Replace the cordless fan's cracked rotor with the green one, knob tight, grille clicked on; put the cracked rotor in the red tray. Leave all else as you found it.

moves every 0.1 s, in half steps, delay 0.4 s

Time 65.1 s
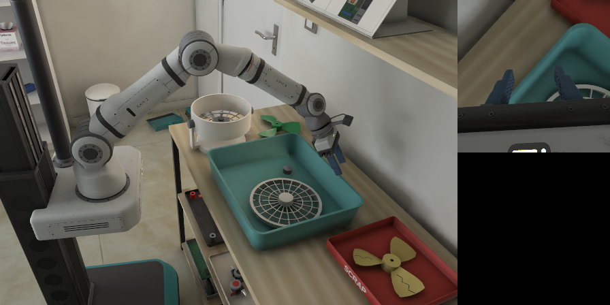C534 R585681498549585480464499407058e476587495

R463500609500486502500
R465500609500486502500
R465500607502486502500
R465500607502486502500
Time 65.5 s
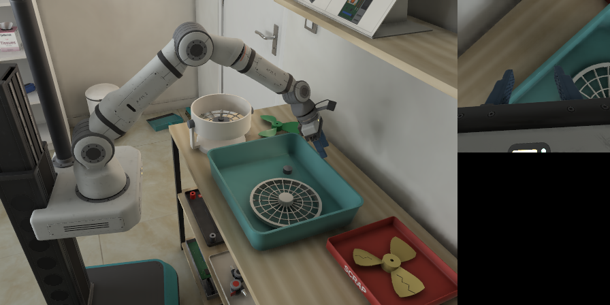C534 R578681521549586485474498403058e472585505

R463500607502488502500
R463500609500488502500
R463500609500486502500
R465500607502486502500
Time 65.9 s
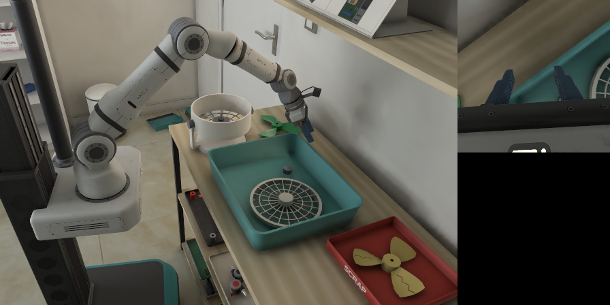C534 R569681547550586492485499401058e468585514

R462502605502486502500
R463502607500486502500
R463510607500484502500
R466520603502484502500
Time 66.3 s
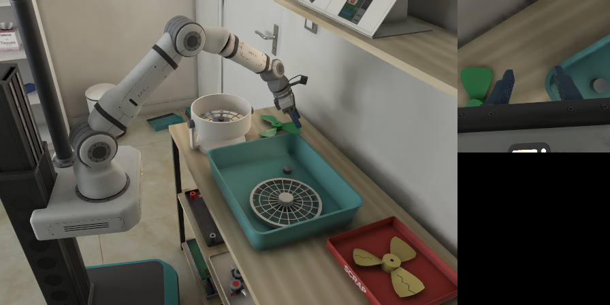C534 R562681568549587496493499400058e465587524

R470538588502484502500
R476550569500486502500
R485548540500490502500
R494536517502492502500
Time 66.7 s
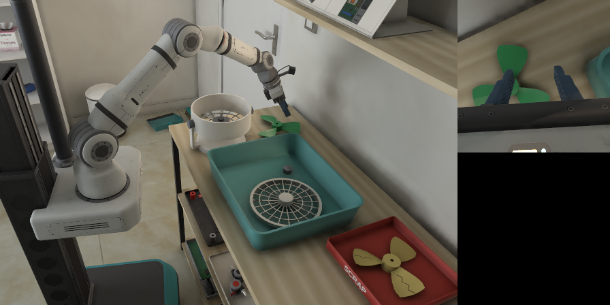C534 R554684591548588502505499400058e462593535

R498518504
R500506500
hold
hold
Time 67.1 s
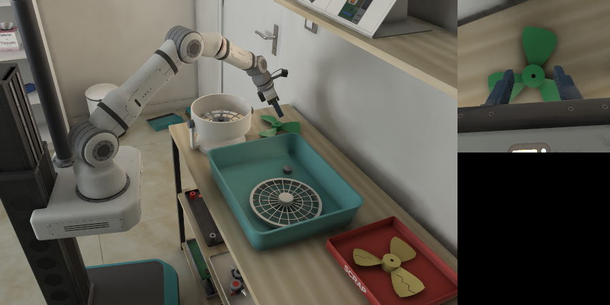C534 R551693601547588506513500401058e463600540

R500518502500496500500
R500536502500492500500
R500548502500492500500
R500546500
R498538500500498500500
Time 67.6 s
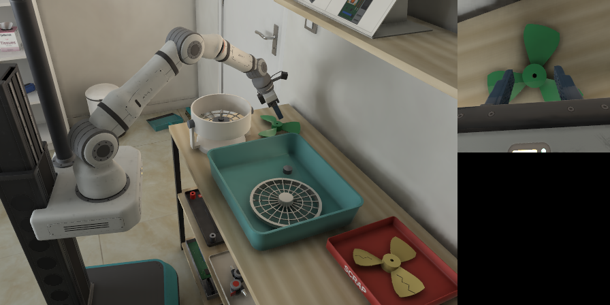C534 R551695601546588507515500401058e464601541

R500526500
R500512500
hold
hold
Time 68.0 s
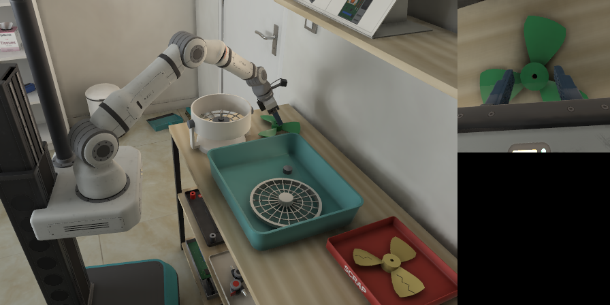C534 R551705601546588509518500402058e466605542

R500498500500500500460
R500498500500500500460
R500498500500500500460
hold
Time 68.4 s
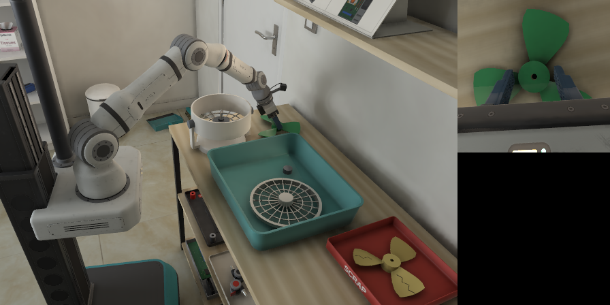C534 R551707601546588509519500402058e466606542

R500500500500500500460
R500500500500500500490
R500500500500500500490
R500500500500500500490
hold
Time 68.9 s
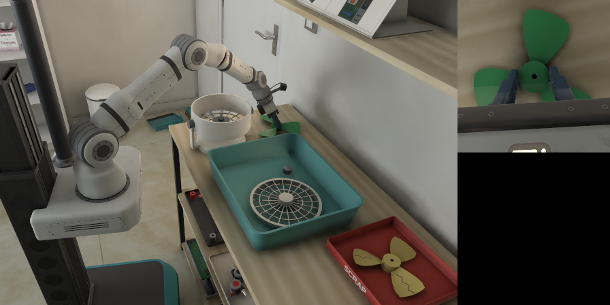C534 R551706601546588509518500402044e466606542

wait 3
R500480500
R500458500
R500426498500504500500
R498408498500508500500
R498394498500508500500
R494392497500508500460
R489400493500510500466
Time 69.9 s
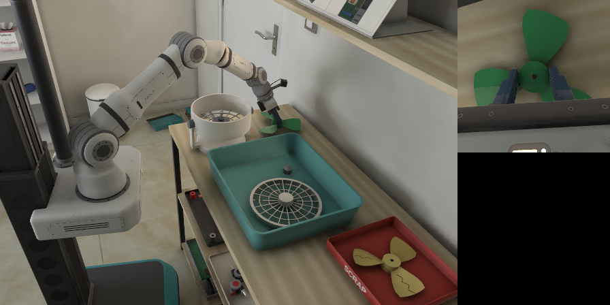C534 R551698601546588508517500402045e464602541

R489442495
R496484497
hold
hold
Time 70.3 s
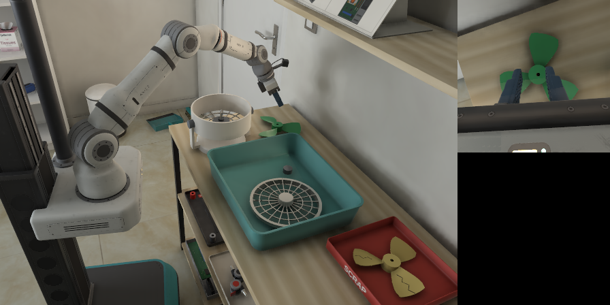C534 R550676600547588506511501401024e459592537

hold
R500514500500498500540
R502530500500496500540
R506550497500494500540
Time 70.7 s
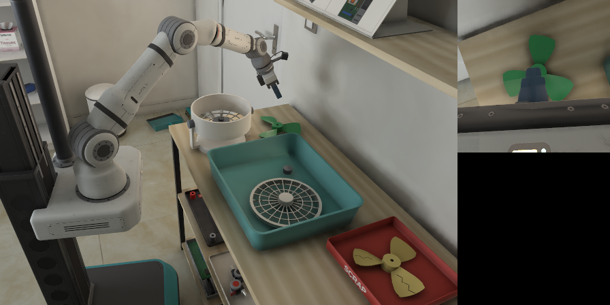C534 R549674600547588505510500401000e458591537

R506562497500492500540
R506566497500492500540
R506560497500492500539
R504544498500494500500
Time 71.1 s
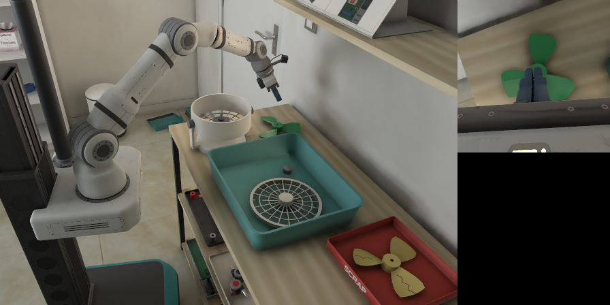C534 R550680600546588506513500401010e460593537

R502530498500496500500
hold
hold
hold
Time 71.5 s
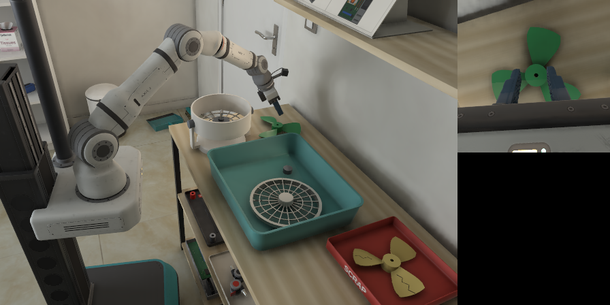C534 R551692599546588509518500402046e463598539

hold
R500520500
R500538498
R500550498
R500544500500500498500
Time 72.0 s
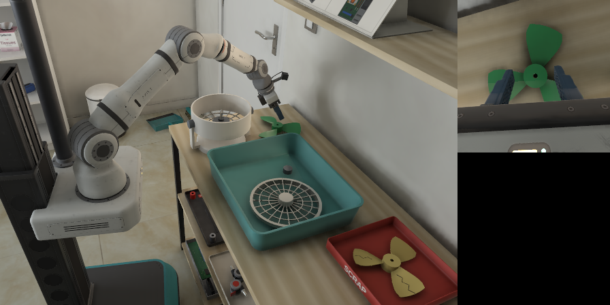C534 R551694599546588509519500402058e464599539

R500536500
R500524502
R500512500
hold
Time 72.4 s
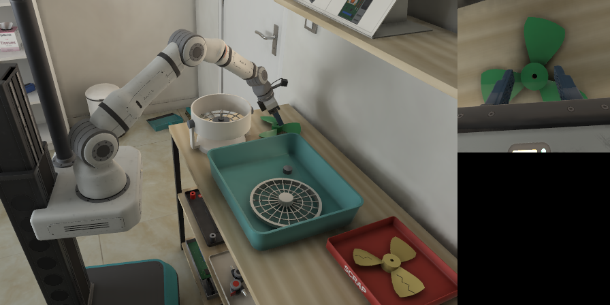C534 R551703599546588509519500402058e465603541

hold
R500498500500500500460
R500498500500500500460
R500500500500500500460
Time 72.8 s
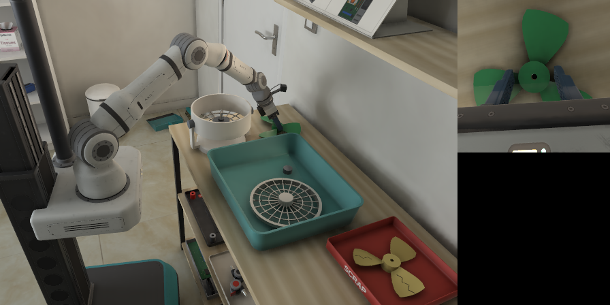C534 R551707599546588509519500402058e466605541

R500500498500500500460
R500500500500500500460
R500500500500500500490
R500500500500500500490
R500500500500500500490
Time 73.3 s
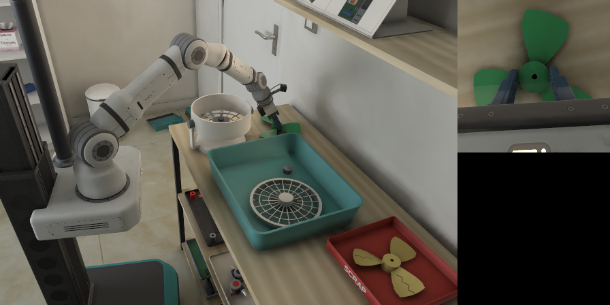C534 R551707599546588509519500402044e466605541

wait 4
R500480500
R500458500
R498428498500504500500
R498408498500508500500
R498394498500508500500
R496392497500508500500
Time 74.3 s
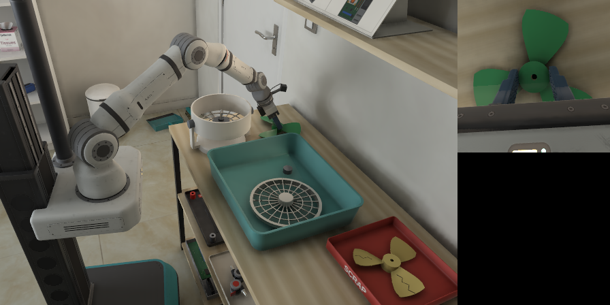C534 R552704599546588509519500402044e465603540

R487392493500510500500
R475394489500512500500
R457402481500512500500
R442416471500512500500
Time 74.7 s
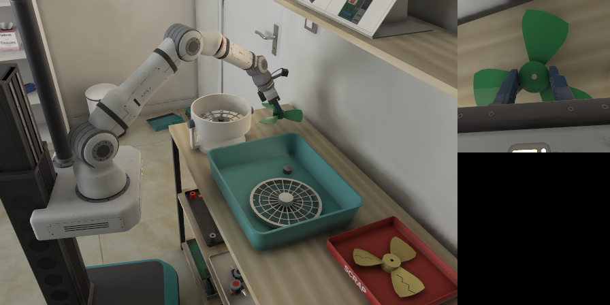C534 R551684599547588507514500401044e461593537

R423442463500512500500
R408468459498512500500
R400488456498510502500
R400500454500510502500
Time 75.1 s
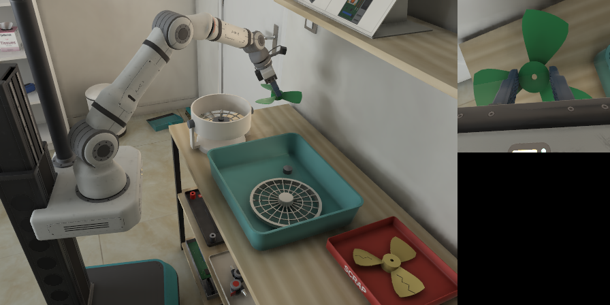C534 R544663595547588503506500400044e451581531

R400506452500510502500
R398508454498508500500
R398510454498508500500
R402512455500510502500
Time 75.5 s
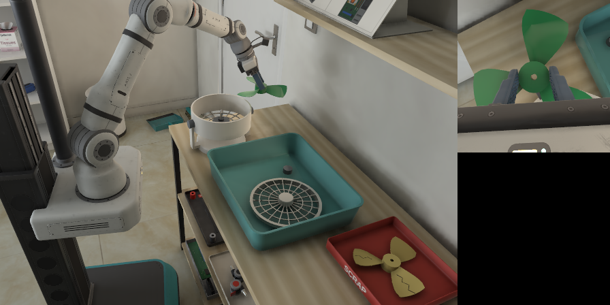C534 R525657586547588499498500400044e437568523

R419524461500510502500
R438536471498508502500
R466536484
R487530493500502500500
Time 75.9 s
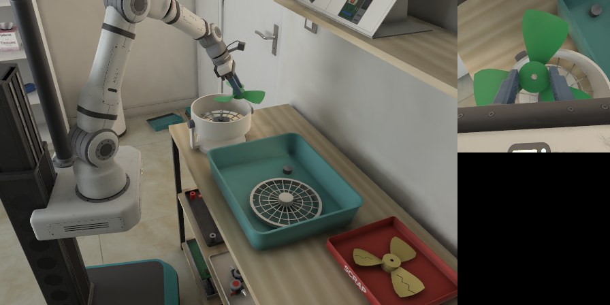C534 R503658576548588496491500400044e425560514

hold
R500506502
hold
hold
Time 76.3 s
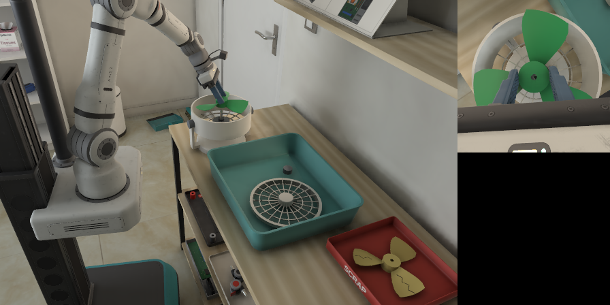C534 R492665571547588493486500401044e422559513

hold
R498502500
R500504500
R500508500
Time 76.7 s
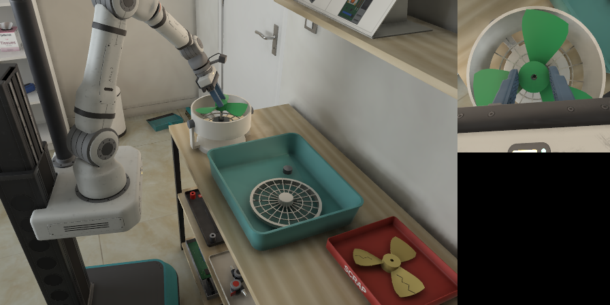C534 R492666571547588493486500401044e423559514

R500510498
R500510498
R500510500
R500510500
R498510500
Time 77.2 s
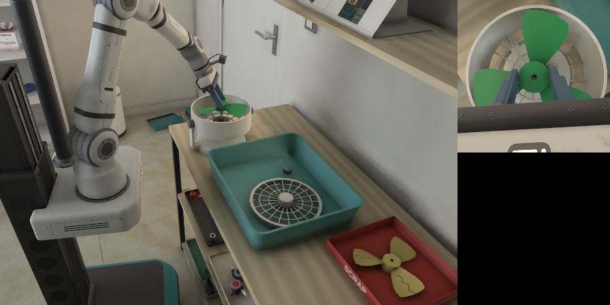C534 R492668571547588493486500401044e423559515

R498510500
R500510500
R500510500
R500512500
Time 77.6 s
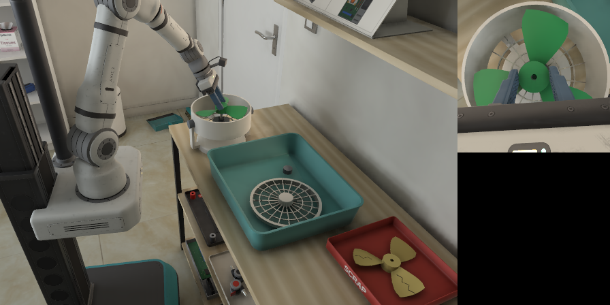C534 R492670571547588494486500401044e424560516

R500510500
R500510500
R500510500
R500510500
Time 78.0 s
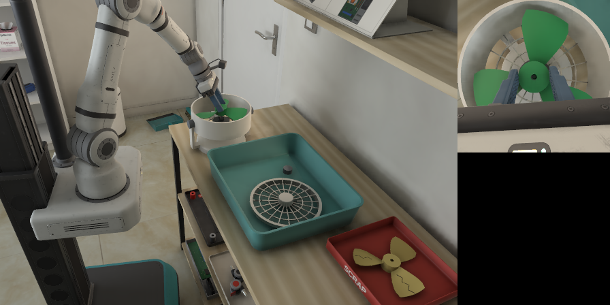C534 R492672571547588493486500401044e425561517

R500510500
R500510498
R500510500
R498508500
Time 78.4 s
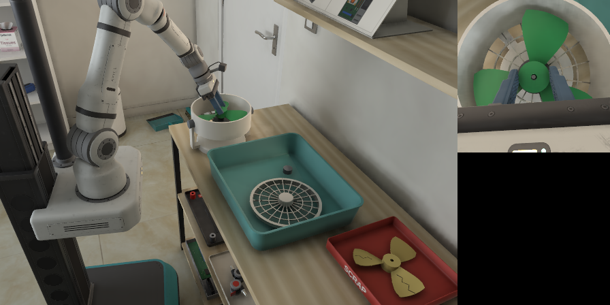C534 R492675571547588493486500401044e425561518

R498504500
hold
hold
R500502500500500502512
